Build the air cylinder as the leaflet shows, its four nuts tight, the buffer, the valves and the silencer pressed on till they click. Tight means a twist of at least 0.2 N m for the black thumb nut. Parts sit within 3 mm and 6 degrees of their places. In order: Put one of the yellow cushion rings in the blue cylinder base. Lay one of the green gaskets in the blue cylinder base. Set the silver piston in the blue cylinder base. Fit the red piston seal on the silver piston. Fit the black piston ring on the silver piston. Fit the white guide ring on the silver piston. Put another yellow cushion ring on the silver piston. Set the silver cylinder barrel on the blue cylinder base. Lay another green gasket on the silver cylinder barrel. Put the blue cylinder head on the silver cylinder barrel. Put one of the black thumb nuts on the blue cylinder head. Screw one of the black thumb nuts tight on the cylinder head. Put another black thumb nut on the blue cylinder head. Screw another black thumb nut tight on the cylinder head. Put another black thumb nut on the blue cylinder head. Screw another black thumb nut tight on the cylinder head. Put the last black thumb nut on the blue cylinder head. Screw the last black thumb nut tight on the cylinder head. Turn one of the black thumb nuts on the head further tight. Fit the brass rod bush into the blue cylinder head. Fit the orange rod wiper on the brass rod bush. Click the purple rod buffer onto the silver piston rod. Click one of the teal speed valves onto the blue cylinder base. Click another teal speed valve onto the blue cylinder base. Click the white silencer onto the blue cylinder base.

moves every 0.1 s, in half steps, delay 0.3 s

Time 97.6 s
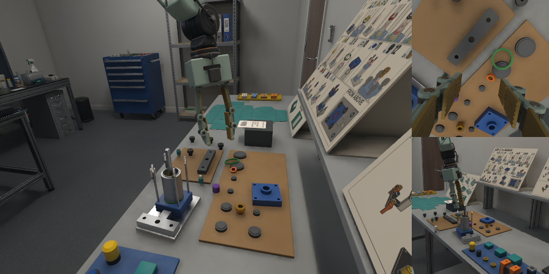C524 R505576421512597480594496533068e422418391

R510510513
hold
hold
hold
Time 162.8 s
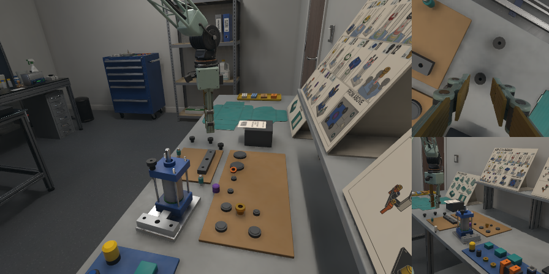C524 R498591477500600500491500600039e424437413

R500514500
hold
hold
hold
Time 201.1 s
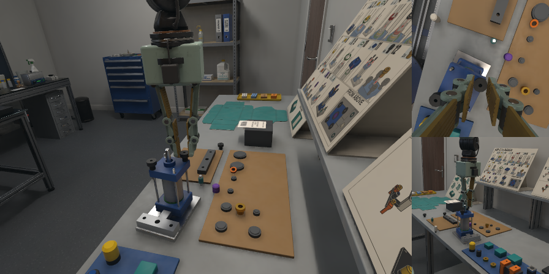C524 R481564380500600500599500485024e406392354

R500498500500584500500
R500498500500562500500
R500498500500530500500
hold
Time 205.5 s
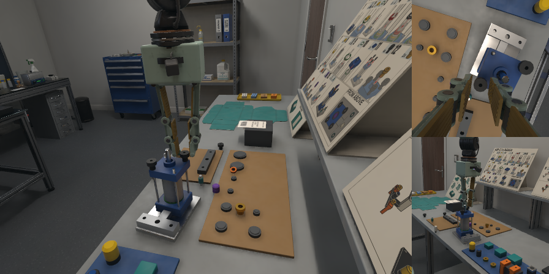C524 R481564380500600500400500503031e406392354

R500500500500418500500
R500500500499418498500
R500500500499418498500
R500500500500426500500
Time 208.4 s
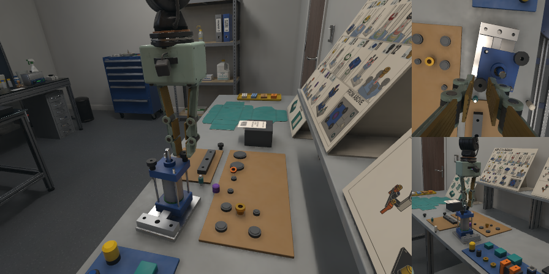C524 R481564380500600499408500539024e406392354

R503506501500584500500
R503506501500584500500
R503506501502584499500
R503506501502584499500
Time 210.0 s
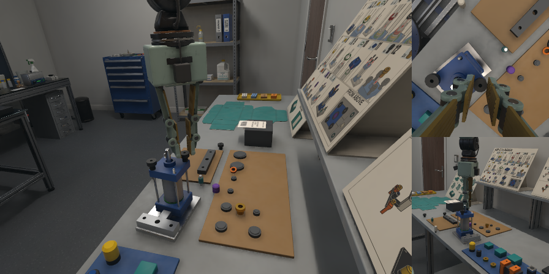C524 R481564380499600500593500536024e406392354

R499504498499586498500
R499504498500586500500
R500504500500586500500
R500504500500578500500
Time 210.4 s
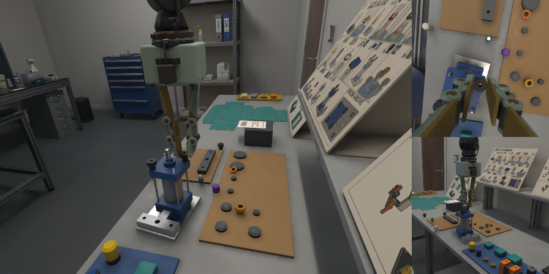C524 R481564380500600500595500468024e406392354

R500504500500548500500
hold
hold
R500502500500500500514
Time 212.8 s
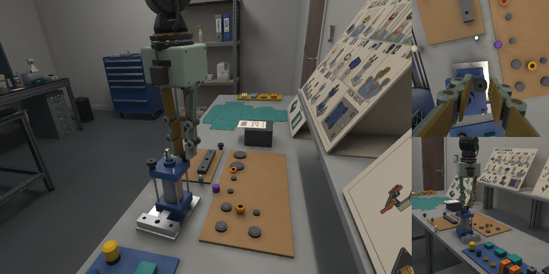C524 R481565380500600500583500444031e406392354

R502500499500414500500
R502500499500416500500
R500500500500416500500
R498500501500416500500
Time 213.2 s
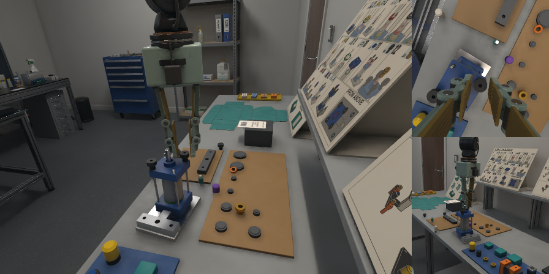C524 R481565380500600500600500503031e406392354

R500498500500414500500
R500498500499414498500
R500498500499414498500
R500500500500416500500
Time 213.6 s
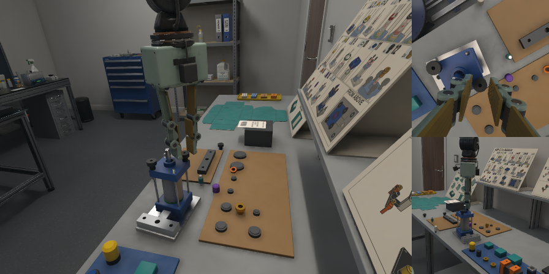C524 R481565380500600500580500560031e406392354

R502500499500416500500
R500500500500426500500
R498498501500456500500
R500500500500484500500
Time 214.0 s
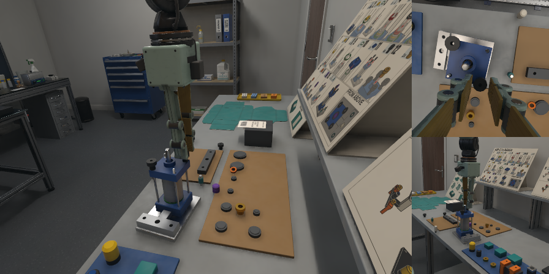C524 R481564380500600500523500597031e406392354

hold
R500500500500502500484
hold
hold
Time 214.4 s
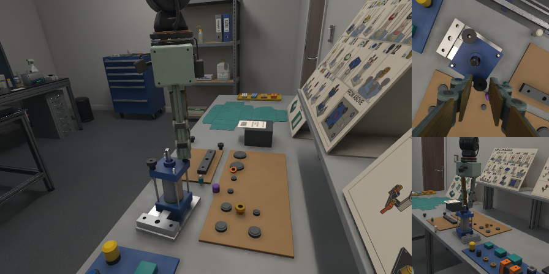C524 R481564380500600500494500600031e406392354

hold
R500500500
hold
R500500500500510500500
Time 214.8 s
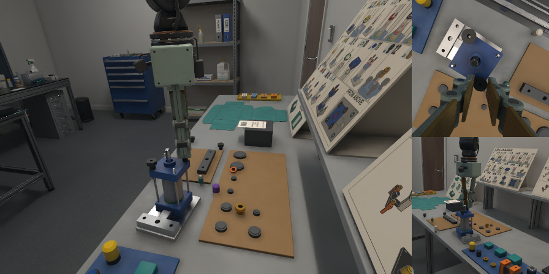C524 R481564380500600500495500600024e406392354

R500500500500542500500
R500502500500572500500
R500502500500586500500
R500502500500588500500
R500502500500586500500
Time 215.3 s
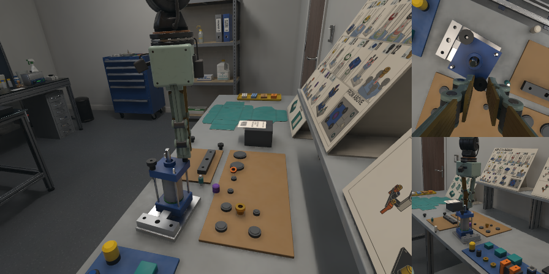C524 R481564380500600500507500600024e406392354

R500502500500586500500
R500502500500586500500
R500504500500588500500
R500504500500586500500
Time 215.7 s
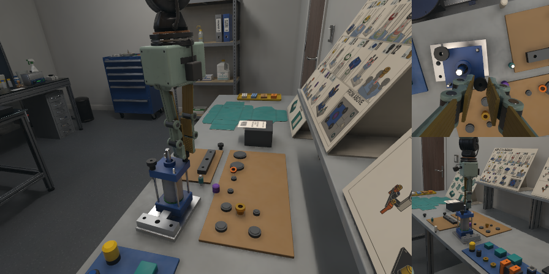C524 R481564380500600500563500577024e406392354

R500504500502586499500
R501504502502588499500
R501504502501588502500
R501502502501586502500
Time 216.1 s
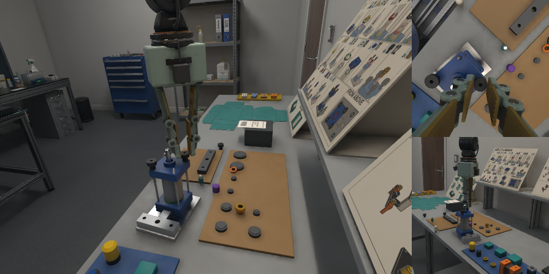C524 R481564380500600499597500526025e406392354

R500502500500586500500
R499502498501586497500
R500502500500586500500
R500502500501570502500
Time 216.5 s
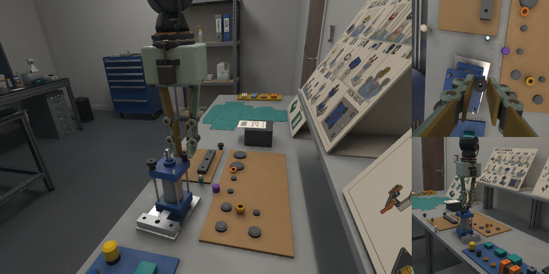C524 R481565380499600500594501465025e407393355

R502502499500540500500
hold
R500500500
hold
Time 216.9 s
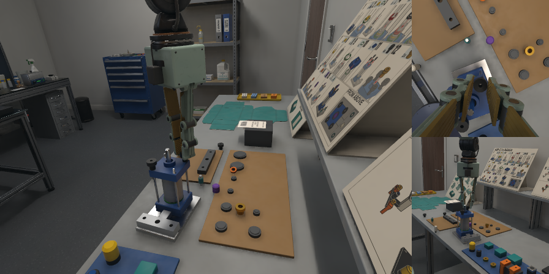C524 R481565380500600500559500419025e406393354

R500500500498500501515
R500500500498500501507
hold
R500500500500500500500
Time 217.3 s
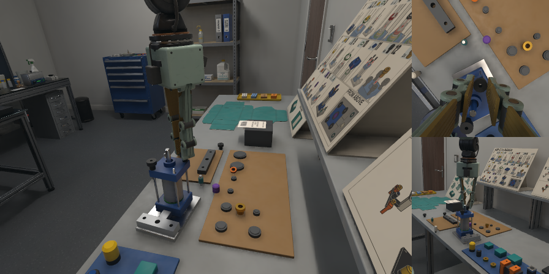C524 R481565380500600500554500416024e406392354

hold
hold
hold
hold
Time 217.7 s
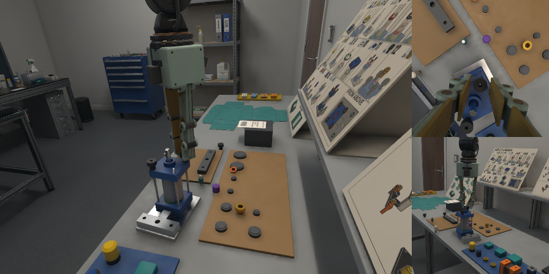C524 R481565380500600500554500416034e406393354

R500482500
R501462502500496500500
R500450511500480500500
R499460527500460500508
R499486555500448500500
R499510580500442500500
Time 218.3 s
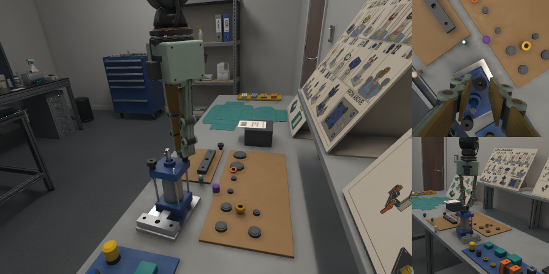C524 R481561380500600500555500416031e404391354

R498528597499440503500
R496534603501438502500
R497532606502436499500
R497534605502434499500
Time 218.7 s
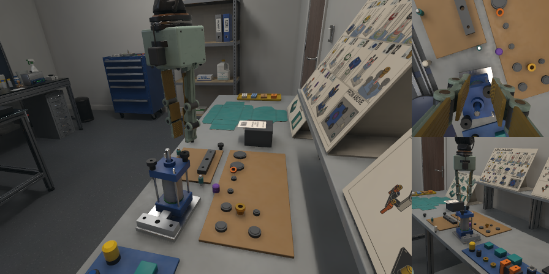C524 R481556388501600500576499435038e402391358

R497532606502434499500
R497534606504436500500
R497534605504436500500
R497534605504436500500
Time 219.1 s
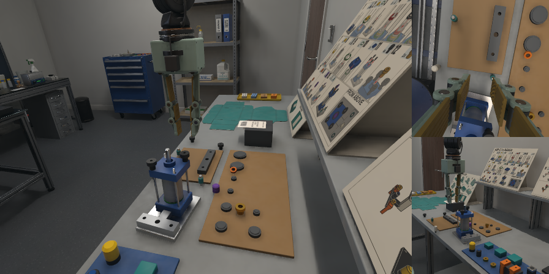C524 R480564412500600498598500481039e406397372

R497534606504436500500
R497532606504436498500
R497534606504436498500
R497534605504436500500
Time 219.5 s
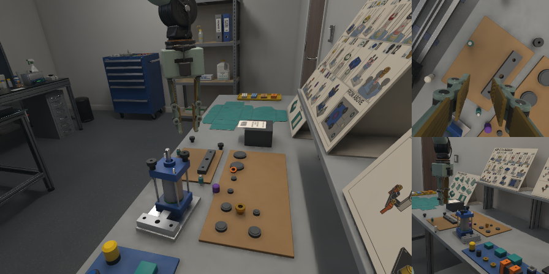C524 R480570431500600498598501522039e409405386

R498534604504436500500
R498534604504436500500
R497532600504440498500
R499530590505446498500
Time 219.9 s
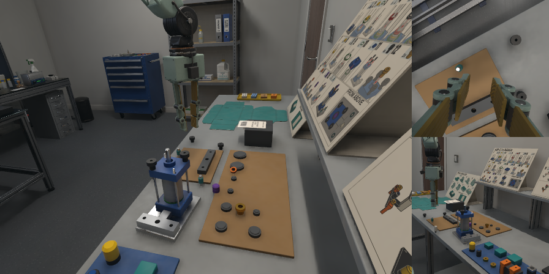C524 R478576453500600498577502564039e411415400

R497522567505460498500
R501514541504474498500
R502506519504488500500
hold
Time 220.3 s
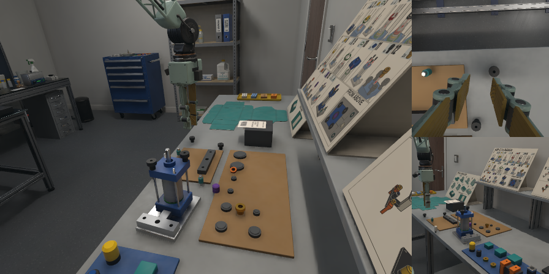C524 R478584476499600498538502593039e412425413

hold
R500498500
hold
hold
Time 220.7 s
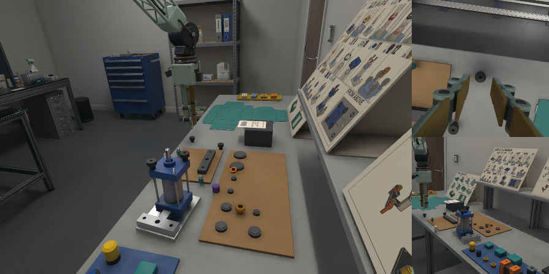C524 R478586482499600499526501597039e412429416

R499518498
R499538498
R500560500
R501564502
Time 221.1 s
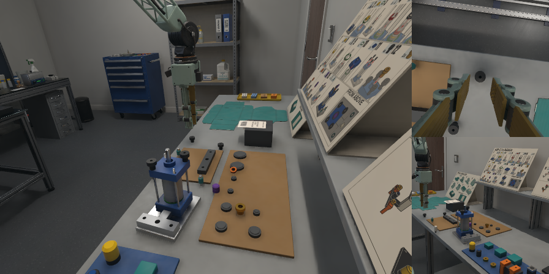C524 R478586482500600500526500596039e412428416

R498554501
R500536500
R499514498
hold
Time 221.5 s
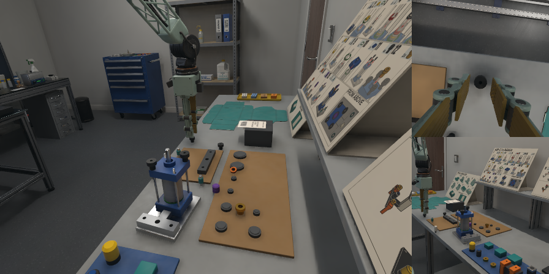C524 R478598482499600500526501596039e415434419

hold
hold
hold
R500500500500500500475
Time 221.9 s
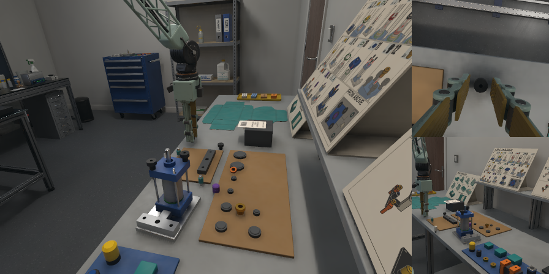C524 R478601481499600500526500596039e417436420

hold
hold
hold
hold
hold
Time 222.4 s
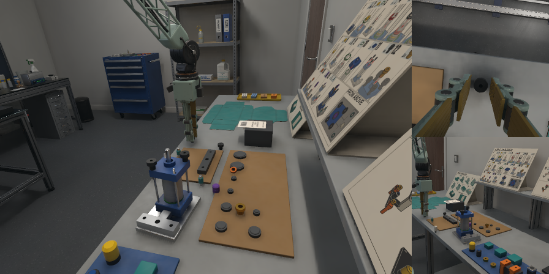C524 R478601481500600500526500596029e417436420

R501498502
R501486502
R500472500
R499466498
R500472500
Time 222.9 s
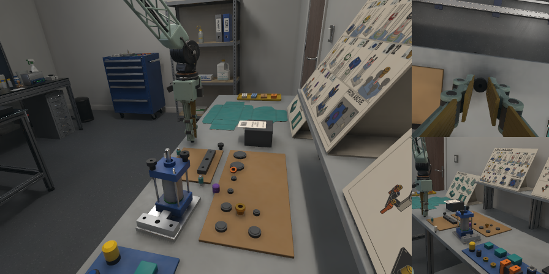C524 R478601482500600500526500596024e417436420

R500484500
hold
hold
hold
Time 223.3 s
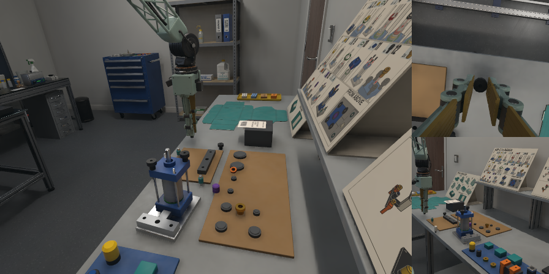C524 R478594482500600500526500596024e415433418

hold
R498484496500490500500
R500466489500478500500
R499450463500466500500
R499450439500458500500
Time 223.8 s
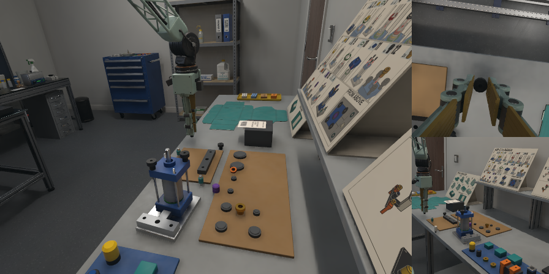C524 R478594482500600500526500596024e415432418

R497452416500452500500
R498456402498448501500
R499460395496446502500
R499458395496446502500
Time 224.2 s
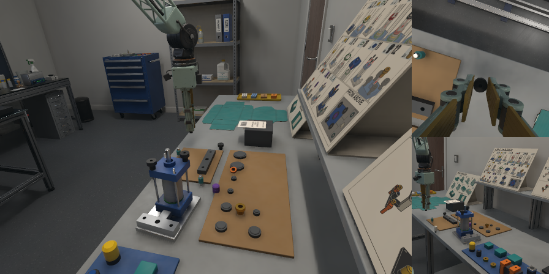C524 R477586475500600501504499600024e412425412

R497458396495448502500
R497458396495448502500
R498460398495446502500
R498460398496446502500
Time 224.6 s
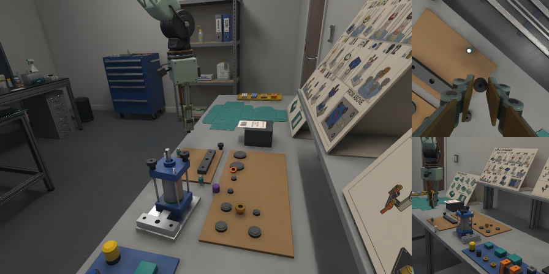C524 R477577454501600502466498594024e409412397

R497460396496446502500
R498458393496448502500
R499458395496448502500
R498458398496448500500
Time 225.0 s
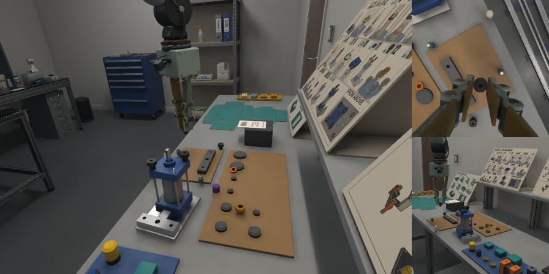C524 R477569433501600502433499574024e406402383

R498458398494446501500
R497458396494446501500
R499460395495446502500
R499460395496446502500
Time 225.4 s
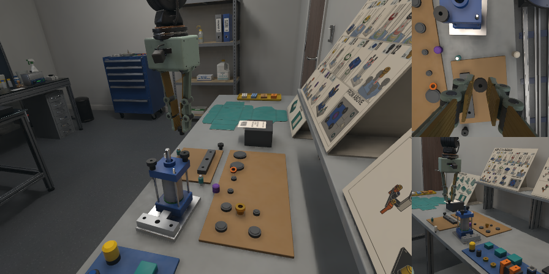C524 R476560411501600502410500543024e401393369

R500462397496446502500
R499468400496444500500
R498488409496442500500
R499512424496442500500
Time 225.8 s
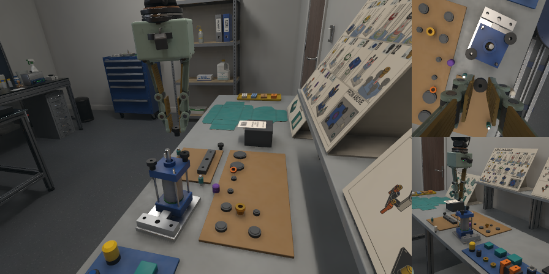C524 R476551390500600502400500505024e395387355

R500542445496444500500
R500558465496448500500
R503554483496462500500
R501538493497478499500
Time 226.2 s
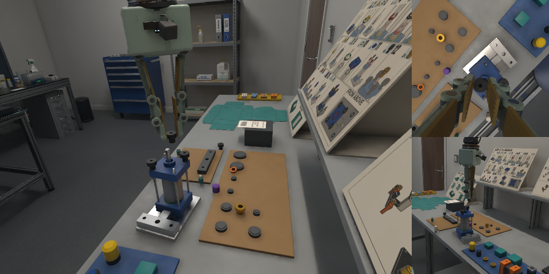C524 R476548373501600502405501469024e392383346

R499518498497490499500
hold
hold
hold
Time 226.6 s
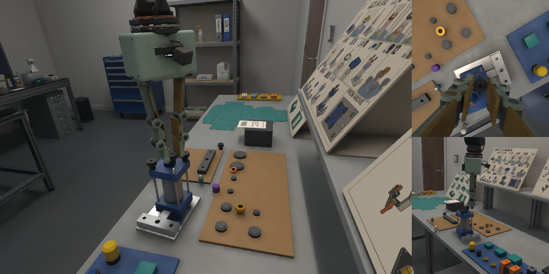C524 R476559366499600500420500439024e399387346

R500512500
R502524499
R503528501502498499500
R500522500
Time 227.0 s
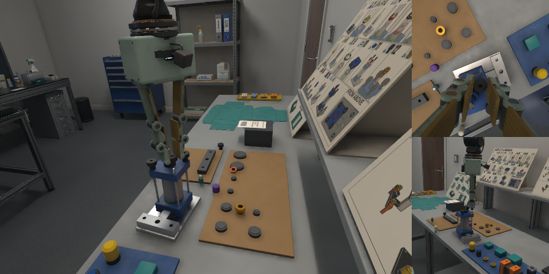C524 R476559366500600500421500438024e399387346

R500512500
hold
hold
R500506500500534500500
